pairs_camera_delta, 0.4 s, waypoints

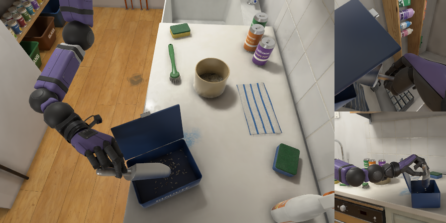R -121 149 515, 48 88 4, 63 -31 -71, 10, tips 15 34 122, 24 59 122, 6 59 123, -8 29 64, -17 31 57. Base. Camera 710, -3 -53 -85

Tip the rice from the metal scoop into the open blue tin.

position x=+1 y=-1 z=+1 rotation rx=-5.5 ry=-2.1 rz=-3.1 grip=-10 thumb thumb_x=+4 thumb_y=+21 thumb_z=-9 index index_x=-2 index_y=-11 index_z=-4 middle middle_x=+0 middle_y=-6 middle_z=-3 ring ring_x=+0 ring_y=+0 ring_z=-1 little little_x=+2 little_y=-1 little_z=+2 | base forward=+0 left=+0 turn_left=+0.0
